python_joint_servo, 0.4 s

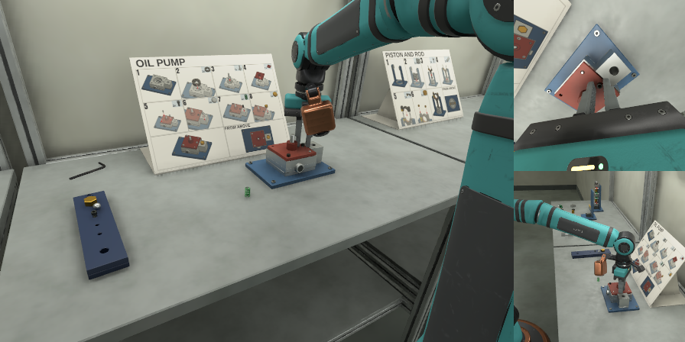R joints 38 2 104 0 74 -166, 540 -369 76, 0 0 -100, -78 -62 0, 16. Camera 120 297 375, 59 -67 -45, -74 -67 3
arm.servo_j([0.657, 0.032, 1.823, 0.004, 1.287, -2.904])
arm.gripper.move(0.016)

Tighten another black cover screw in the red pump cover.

arm.servo_j([0.657, 0.032, 1.822, 0.002, 1.289, -1.987])
arm.gripper.move(0.000)
